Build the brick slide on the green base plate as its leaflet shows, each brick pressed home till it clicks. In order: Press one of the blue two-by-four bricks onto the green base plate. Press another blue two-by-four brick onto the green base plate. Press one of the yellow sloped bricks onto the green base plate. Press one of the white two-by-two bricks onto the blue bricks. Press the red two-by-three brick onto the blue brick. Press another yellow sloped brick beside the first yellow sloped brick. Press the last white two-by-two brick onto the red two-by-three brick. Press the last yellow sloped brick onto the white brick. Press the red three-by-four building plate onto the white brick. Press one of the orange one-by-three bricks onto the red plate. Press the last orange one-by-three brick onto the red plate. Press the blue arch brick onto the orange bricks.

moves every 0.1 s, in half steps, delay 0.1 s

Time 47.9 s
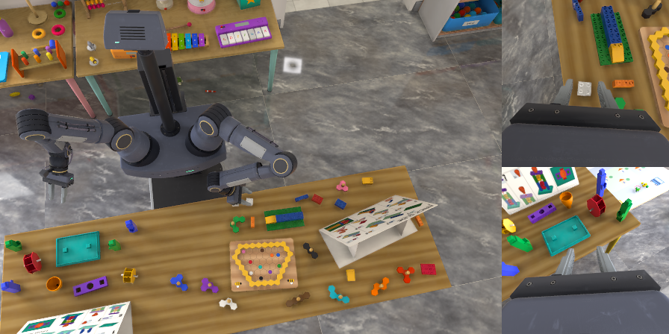C566 R305912395482568429403500525042e328796422 L510942410564576495493499400047e541863418

L500500502
hold
hold
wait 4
L502514500502500502500
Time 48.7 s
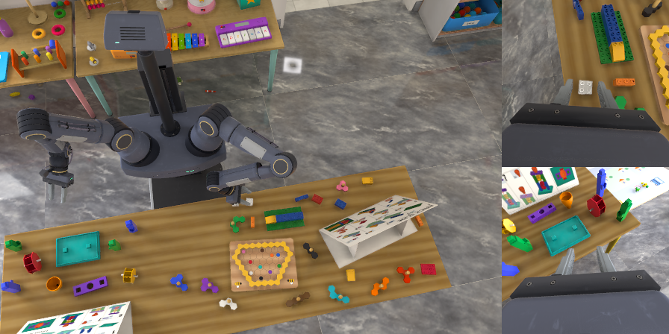C566 R305912395482568429403500525042e328796422 L509943410564576495492500400047e542864418

L506530499
L508538500
L508538500500502500500
L506526501
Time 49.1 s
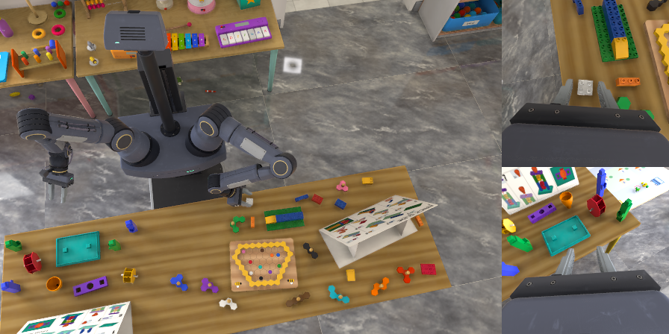C566 R305912395482568429403500525042e328796422 L510948410564577496493501400047e542867418

L502516502
L500508502
hold
hold
